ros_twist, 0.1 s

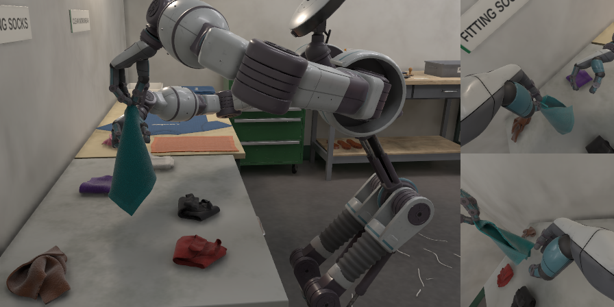R 720 -62 1002, -43 81 -40, 90 42 -13, 43, tips 22 26 153, 30 89 155, 6 89 155. L 709 104 1172, 0 0 -100, -97 26 0, 0, tips 20 -54 151, 29 -70 155, 6 -63 151. Base. Camera 586 1332 1394, -12 -95 -30, -99 12 1

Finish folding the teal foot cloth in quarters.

right_twist: {linear: {x: 0.028, y: 0.087, z: 0.001}, angular: {x: 0.11, y: 0.30, z: 0.57}}
right_gripper: {position: 0.040}
right_thumb: {thumb_x: 0.002, thumb_y: 0.024, thumb_z: 0.000}
right_index: {index_x: 0.000, index_y: -0.019, index_z: 0.000}
right_middle: {middle_x: 0.000, middle_y: 0.000, middle_z: 0.000}
left_twist: {linear: {x: 0.000, y: 0.000, z: 0.000}, angular: {x: 0.00, y: 0.00, z: 0.00}}
left_gripper: {position: 0.000}
left_thumb: {thumb_x: 0.000, thumb_y: 0.000, thumb_z: 0.000}
left_index: {index_x: 0.000, index_y: 0.000, index_z: 0.000}
left_middle: {middle_x: 0.000, middle_y: 0.000, middle_z: 0.000}
cmd_vel: {linear: {x: 0.000, y: 0.000}, angular: {z: 0.00}}
